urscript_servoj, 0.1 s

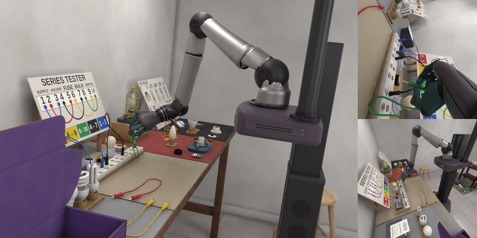R joints 23 64 -3 102 -72 -65 -28, 580 -37 118, 70 9 -71, 20 93 32, 1, tips 17 35 106, 18 57 108, 7 45 63, -10 42 56, -22 42 51. Torso joints 810. Base. Camera 14 1291 506, 26 -94 -21, -95 -29 9
servoj([0.3928, 1.1141, -0.0447, 1.7864, -1.2600, -1.1363, -0.4832])
rq_move(252)
set_thumb([0.017, 0.035, 0.106])
set_index([0.018, 0.057, 0.108])
set_middle([0.007, 0.045, 0.063])
set_ring([-0.010, 0.042, 0.056])
set_little([-0.022, 0.042, 0.051])
set_torso([0.810])
set_base([0.000, 0.000, 0.0000])

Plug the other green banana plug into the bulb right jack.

servoj([0.4024, 1.1552, -0.0708, 1.7165, -1.3371, -1.2080, -0.6112])
rq_move(255)
set_thumb([0.018, 0.040, 0.104])
set_index([0.019, 0.052, 0.105])
set_middle([0.007, 0.045, 0.062])
